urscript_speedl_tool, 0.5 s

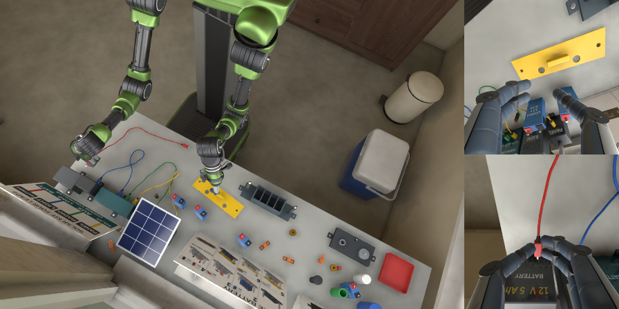R -504 1350 464, -4 100 -8, 93 1 -37, 7, tips 0 -18 144, 12 7 146, -12 5 146. L 6 1292 358, -13 99 -7, 46 0 -89, 34, tips 0 26 146, 12 -25 147, -12 -25 147. Base. Camera 2175, 7 93 35, 100 -8 0

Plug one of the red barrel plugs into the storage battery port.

speedl(in_tool([-0.029, -0.009, 0.020, 0.00, 0.00, 0.00]), a=5) # right
rq_move(255) # right
set_thumb([0.000, -0.008, 0.006]) # right
set_index([0.000, 0.006, 0.004]) # right
set_middle([0.000, 0.006, 0.004]) # right
speedl(in_tool([0.000, 0.000, 0.000, 0.00, 0.00, 0.00]), a=5) # left
rq_move(186) # left
set_thumb([0.000, 0.000, 0.000]) # left
set_index([0.000, 0.000, 0.000]) # left
set_middle([0.000, 0.000, 0.000]) # left
set_base([0.000, 0.000, 0.000])
